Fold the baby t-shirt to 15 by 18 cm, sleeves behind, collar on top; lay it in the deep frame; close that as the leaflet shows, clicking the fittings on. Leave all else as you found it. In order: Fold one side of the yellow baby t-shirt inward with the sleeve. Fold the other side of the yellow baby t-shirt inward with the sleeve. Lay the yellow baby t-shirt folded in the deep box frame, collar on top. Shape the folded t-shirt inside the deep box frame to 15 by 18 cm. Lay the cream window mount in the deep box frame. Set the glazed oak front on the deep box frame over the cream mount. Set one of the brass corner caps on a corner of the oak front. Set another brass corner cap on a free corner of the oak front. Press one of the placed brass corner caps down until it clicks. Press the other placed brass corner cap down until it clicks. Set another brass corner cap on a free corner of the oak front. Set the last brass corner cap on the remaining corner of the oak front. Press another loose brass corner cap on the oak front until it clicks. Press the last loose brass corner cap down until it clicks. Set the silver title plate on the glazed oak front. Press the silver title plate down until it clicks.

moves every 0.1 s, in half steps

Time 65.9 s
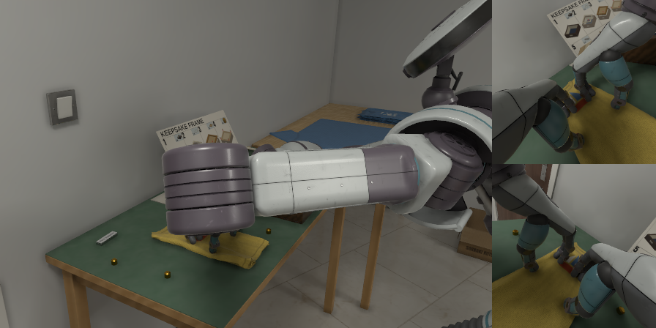C520 R486651526492599489402495519050t522523653i530593655m506593655e603622602 L475652505505599512569505427050t521477653i530407654m506407654e488553373

R498502501
R498506501 L500504500
R500508500m499501500 L500506500
R500510500
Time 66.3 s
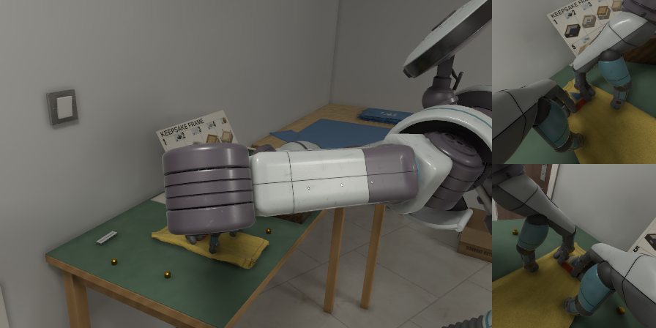C520 R486652527492599489402495519050t522523654i530593655m506593655e603622602 L476653505505599512569506428050t521477653i530407654m506407654e488553374

Rt499500500
L500506500
L500508500
R500508500
hold
Rm501500500
R498508501 L498506501503500500500t501502499
Rt499499500
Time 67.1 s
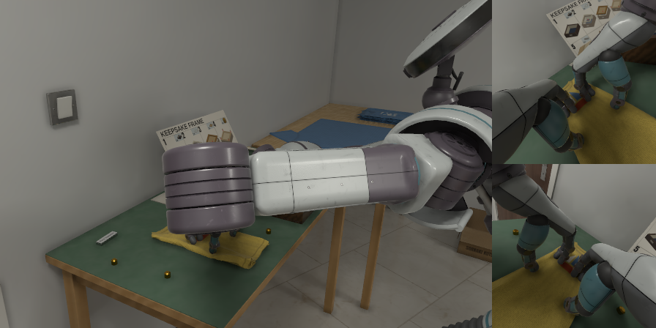C520 R486652526493599489402495519050t521523653i530593655m506594654e603622602 L476653505505599512569505427049t521476653i530407654m506407654e488553374

Lt501502500
Rt499499499
hold
Rt500501500i500498500m500499500 L500506500m500501500
Rt500504500i500495500m500495500 Lt501496500i500504500m500504500
R500508500i500495500
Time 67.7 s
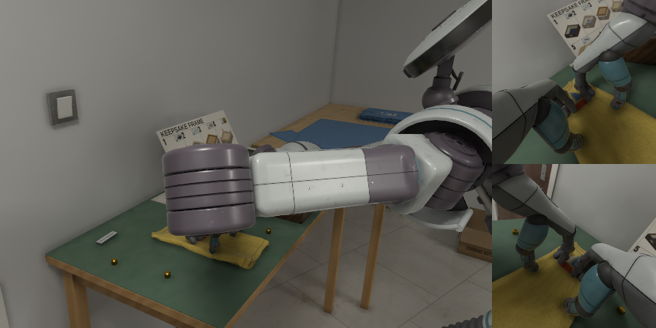C520 R486652526492599489402495519048t521523653i530591655m506592654e603622602 L476653506505599513569506427049t521477653i530407654m506408654e488553373

Rt500504500i500495500m500495500 Li500504500m500505500
Rt500504500i500495500m500495500 L498508501t500496500i500504500m500505500
Ri500495500 Li500504500
Rt500504500i500494500m500496500 Li500504500m500505500
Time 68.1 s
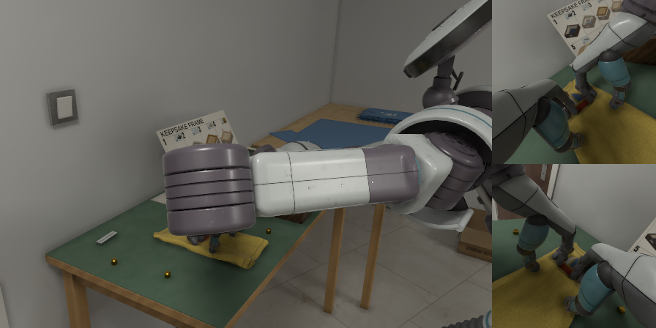C520 R486652526492599489402495519040t522526653i530586655m506587654e603622602 L476653506505599513569506427042t521475653i530412654m506413654e488553374

R498510501t500504500i500494500m500496500 Lt500496500i500504500m500505500
Rt500504500i500494500m500496500 Li500504500
Rt500505500i500494500m500496500 L497506500t500496500i500504500m500505500
Ri500494499m499496500 Lt500496500i500504500m500505500
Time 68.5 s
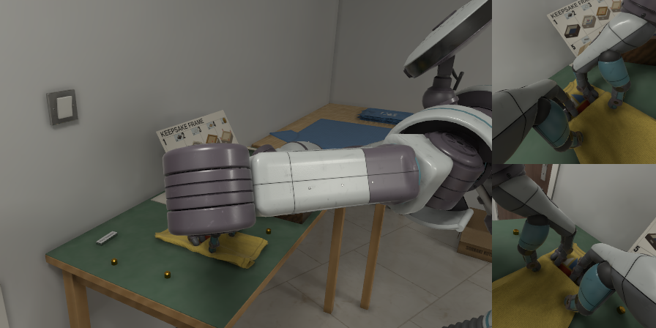C520 R486652526492599489402495519032t522528653i530579655m506582654e603622602 L476653506505599513569506427034t521472653i530418654m506419654e488553374

Rt499505500i500493499m499496500 L497508500t500496500i500504500m500505500
R498508501t499505500i500494500m500496501 Lt500496500i500504500m500505500
Rt499505500m500496500 Lt500495500i500504500m500505500
Rt500506500i500495500m500495500 Li500504500m500505500
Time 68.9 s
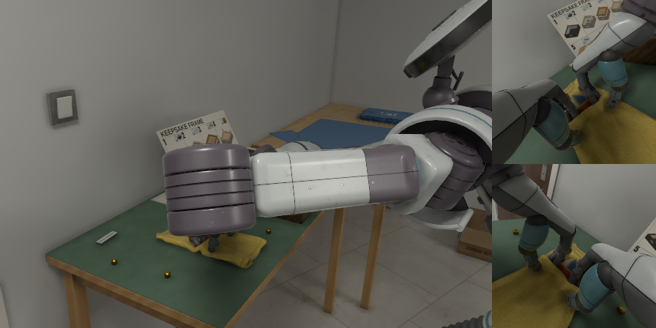C520 R486652526492599489402495519022t522533653i530572655m506577655e603622602 L476653505505599513569506427025t521469653i530422654m506424655e488553373

R498510501t500506500i500494500m500495500 Lt500495500i500504500m500505500
Rt500506500i500494500m500495500 Lt500495500i500504500m500505500
Rt499506500i500494500m500495500 Lt500495500i500504500m500505500
Rt499506500i500493499m500495500 Lt500495500i500505500m500506500
